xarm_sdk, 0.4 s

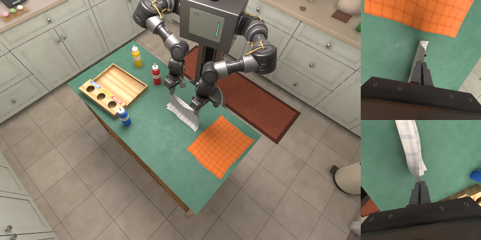R 535 -20 124, 20 -7 -98, 93 -29 21, 3. L 594 171 125, 20 -6 -98, 93 -30 21, 3. Base. Camera 1132 336 1093, -41 -21 -89, -45 89 1
right.set_servo_cartesian([535.2, -19.6, 123.7, 167.9, 0.2, 72.5])
right.set_gripper_position(20)
left.set_servo_cartesian([594.4, 170.5, 124.8, 167.8, 0.0, 72.3])
left.set_gripper_position(21)
base.move(0.0, 0.0, 0.0)

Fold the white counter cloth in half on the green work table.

right.set_servo_cartesian([482.9, -3.0, 67.3, 171.2, 0.1, 72.5])
right.set_gripper_position(0)
left.set_servo_cartesian([541.1, 186.8, 67.6, 171.1, 0.0, 72.3])
left.set_gripper_position(42)
base.move(0.2, 0.0, 0.0)
